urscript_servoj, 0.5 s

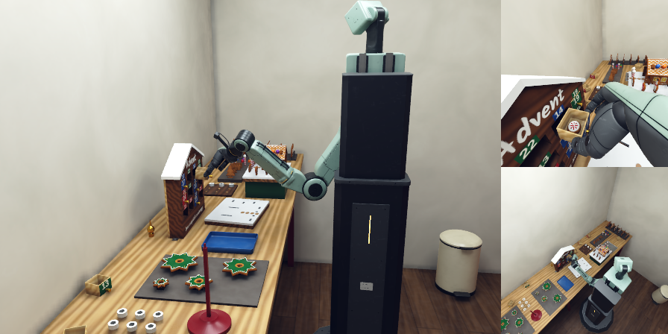R joints -103 27 105 -40 -93 93, 59 669 1078, -11 66 -74, 99 16 -1, 33, tips 19 21 148, 19 92 150, 8 54 76, -13 52 68. Torso joints 665. Base. Camera -1681 134 1611, 94 19 -28, 19 -98 -2
servoj([-1.8049, 0.4742, 1.8358, -0.6930, -1.6149, 1.6149])
rq_move(182)
set_thumb([0.019, 0.021, 0.148])
set_index([0.019, 0.092, 0.150])
set_middle([0.008, 0.054, 0.076])
set_ring([-0.013, 0.052, 0.068])
set_torso([0.665])
set_base([0.000, 0.000, 0.0000])

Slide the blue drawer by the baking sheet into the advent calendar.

servoj([-1.7966, 0.4875, 1.8044, -0.6867, -1.6011, 1.6183])
rq_move(216)
set_thumb([0.021, 0.040, 0.145])
set_index([0.022, 0.073, 0.147])
set_base([0.000, 0.000, -0.0002])
